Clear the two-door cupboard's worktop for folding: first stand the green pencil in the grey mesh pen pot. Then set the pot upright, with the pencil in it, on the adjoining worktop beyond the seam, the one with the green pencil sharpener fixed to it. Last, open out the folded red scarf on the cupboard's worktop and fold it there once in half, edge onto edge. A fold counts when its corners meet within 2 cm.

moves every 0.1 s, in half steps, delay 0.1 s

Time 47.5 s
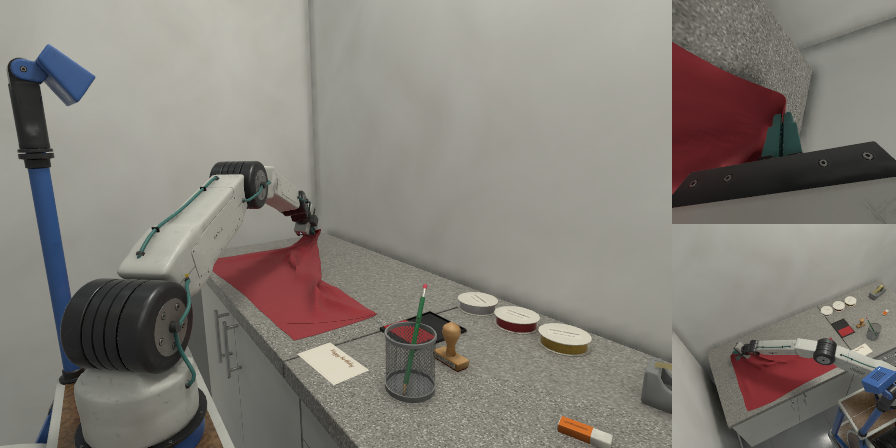C511 R476585636519560578517420557002

R508508507502492496500
R497496500500498497500
hold
hold
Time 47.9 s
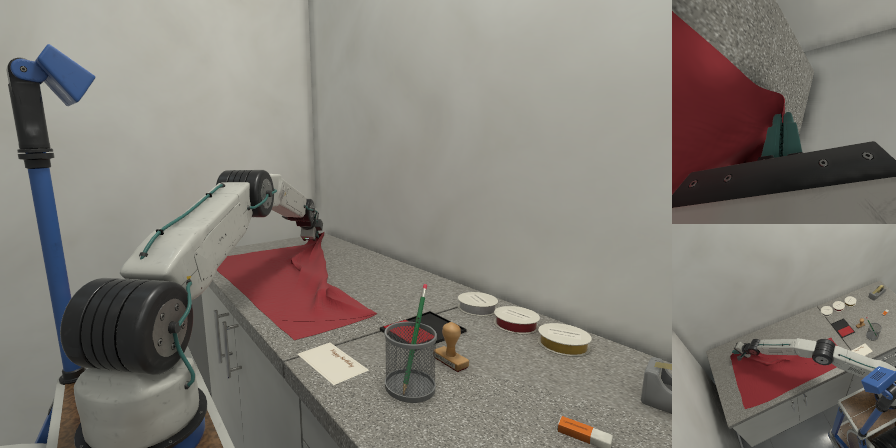C511 R478587637516557580511418556002

hold
R500500500
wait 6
R508512511
R515520521500500500524
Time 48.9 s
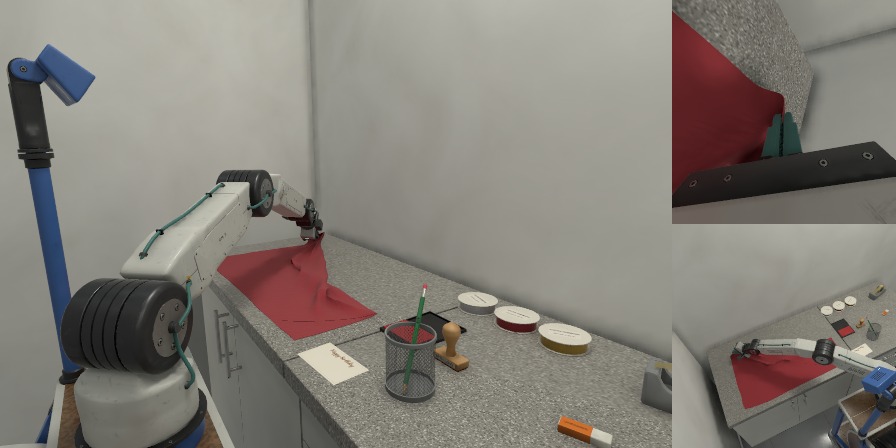C511 R478587638516557580511418556002

R512518516
hold
hold
hold
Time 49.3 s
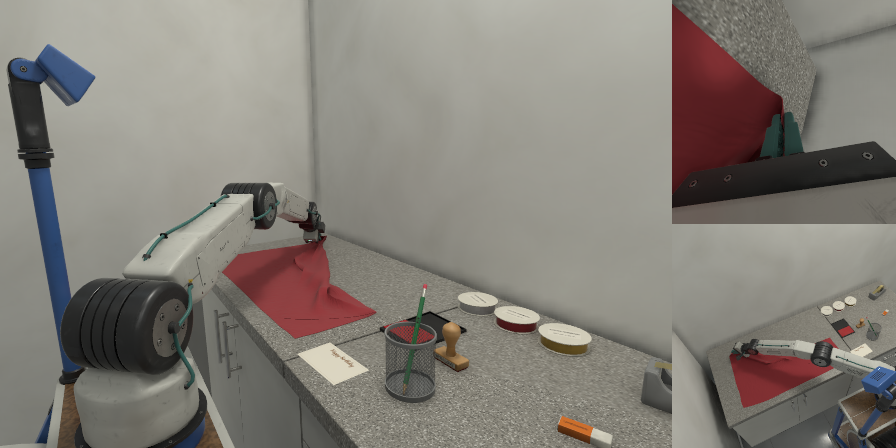C511 R480590640516558580511418556019

R500500500
hold
hold
hold
